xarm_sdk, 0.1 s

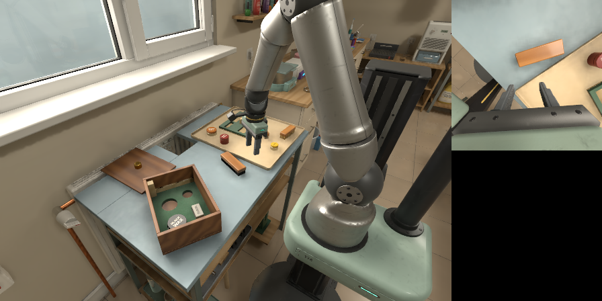R -133 -343 105, 1 0 -100, -54 -84 0, 52. Base. Camera 515 -13 625, -66 -46 -60, -57 82 -1
arm.set_servo_cartesian([-133.4, -343.3, 105.4, -179.8, -0.3, -32.8])
arm.set_gripper_position(403)
base.move(0.0, 0.0, 0.0)

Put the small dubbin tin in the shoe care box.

arm.set_servo_cartesian([-185.1, -337.6, 101.5, -180.1, 0.2, -32.1])
base.move(-0.2, 0.0, 0.0)
